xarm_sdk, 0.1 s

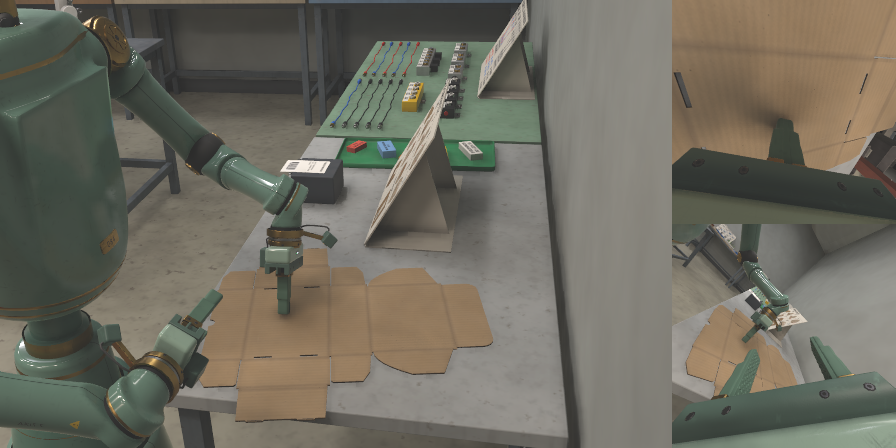R 401 -195 194, 12 99 5, 44 -10 89, 71. L 423 107 17, 1 -36 -93, 2 -93 36, 0. Base. Camera 806 -1053 805, -20 87 -45, 98 21 -4
right.set_servo_cartesian([401.0, -195.5, 193.7, 87.0, -26.9, 174.2])
right.set_gripper_position(549)
left.set_servo_cartesian([422.9, 106.5, 17.1, 159.1, -0.3, 1.5])
left.set_gripper_position(0)
base.move(0.0, 0.0, 0.0)

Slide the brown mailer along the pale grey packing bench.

right.set_servo_cartesian([401.3, -195.5, 193.5, 87.0, -26.9, 174.2])
left.set_servo_cartesian([418.4, 106.8, 14.0, 159.1, 0.3, 1.4])
